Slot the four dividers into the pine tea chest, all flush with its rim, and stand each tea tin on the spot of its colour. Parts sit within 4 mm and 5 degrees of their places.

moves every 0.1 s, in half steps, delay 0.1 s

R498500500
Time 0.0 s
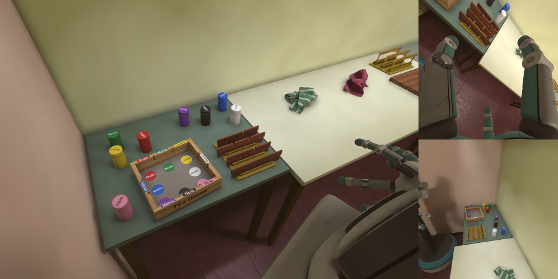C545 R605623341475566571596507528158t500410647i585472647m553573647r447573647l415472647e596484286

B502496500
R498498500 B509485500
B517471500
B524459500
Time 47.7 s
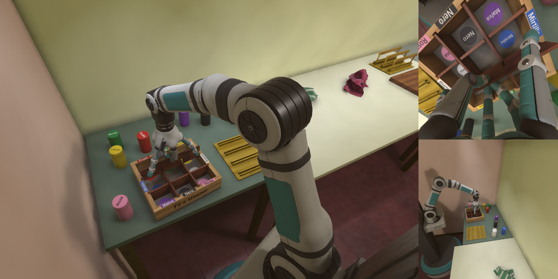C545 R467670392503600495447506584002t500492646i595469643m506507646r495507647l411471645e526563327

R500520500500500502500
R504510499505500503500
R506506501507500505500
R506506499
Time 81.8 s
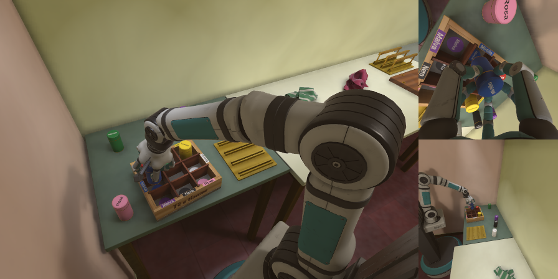C545 R454657373471593523478470593046t500470646i528491646m519527646r482525646l470491646e544553303

hold
Rt500515494i483505493m489485493l520505491
hold
R505498503
hold
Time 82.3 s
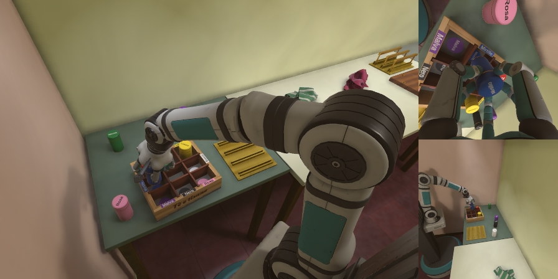C545 R454657373471593523478470593046t500469646i529491646m519526646r482525646l470490646e544553303

hold
hold
R502510502498498498500
R502524502497498496500
R502540502
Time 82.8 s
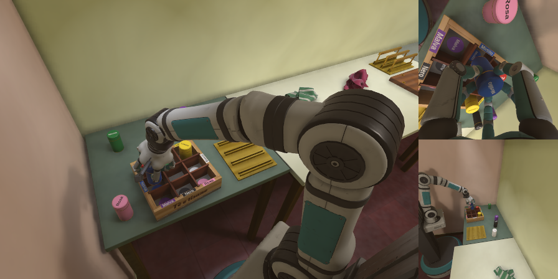C545 R454659374471593522477471593046t500469646i529491646m519526646r482525646l470490646e543553304

R504548499
R504546499
R502536500
R502524500
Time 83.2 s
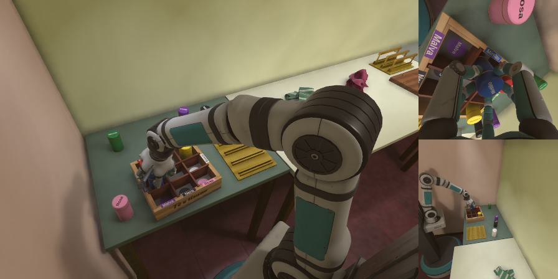C545 R454668374472594522476472593046t500469646i529491646m519526646r482525646l470490646e539554308

R504518499t500512495i487504495m492488495r510488494l515504494
R504512499t500504498i495501498m497496498r503496498l505501498
R502510500t500499500i501500500m500501500r499500500l499500500
Rr499500500
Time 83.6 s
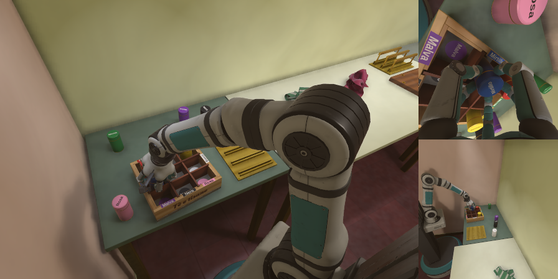C545 R454673374472594522476471593048t500469647i529490646m520527646r482525646l470490646e537555309

Rm500501500r500501500
Rt500499500i501500500r500501500l499500500
Rt500497500i503499500m502502500r499502500l498499500
Rt500494500i506498500m503504500r497504500l495498500
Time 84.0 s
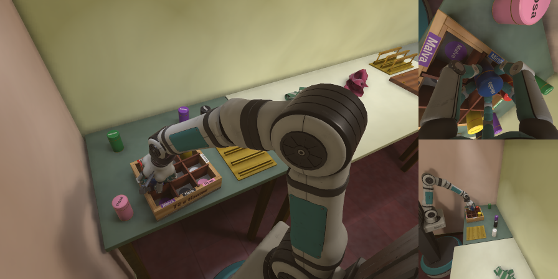C545 R454673374472594522476471593051t500467647i531490646m520529646r480527647l468490647e537555309

Rt500495500i505498500m503504500
Ri503499500m502502500l498499500
R504494501t500497500
R504478501m499499500
